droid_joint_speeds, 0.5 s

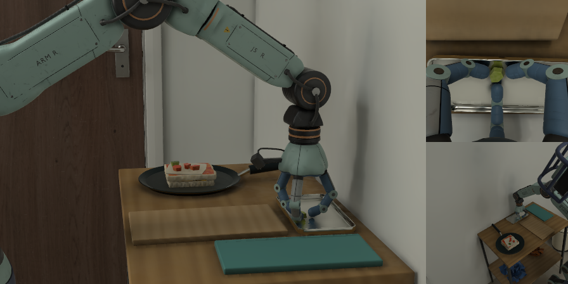R joints -2 40 73 0 56 -55, 584 16 5, 0 0 -100, 55 84 0, 25, tips 0 -20 133, 18 11 133, -18 10 133. Torso joints 152. Base. Camera 143 -1168 457, 21 95 -24, 98 -22 0

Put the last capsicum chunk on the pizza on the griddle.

[0.00, 0.00, 0.00, 0.00, 0.00, 0.00, 0.92, 0.000, 0.005, -0.004, -0.008, -0.006, -0.004, 0.009, -0.006, -0.004, 0.000, 0.000, 0.000, 0.000]
